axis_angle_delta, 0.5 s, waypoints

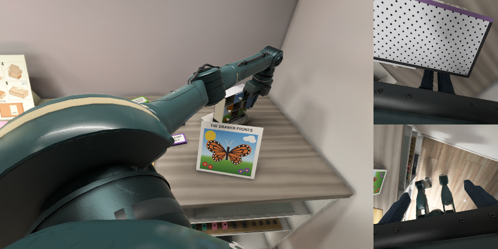R 403 -106 351, 0 0 -100, 0 -100 0, 110. L 628 412 116, 0 11 -99, 100 0 0, 10. Base. Head 57 40. Camera 76 71 505, 42 64 -65, 84 -55 0

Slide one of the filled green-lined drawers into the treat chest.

right position: 0.0 0.0 0.0
left position: 0.0 1.0 0.0; rotation: 0.91 -0.41 0.08 0.1; gripper: 0.0
base: 0.0 0.0 0.0
head: -0.1 0.0
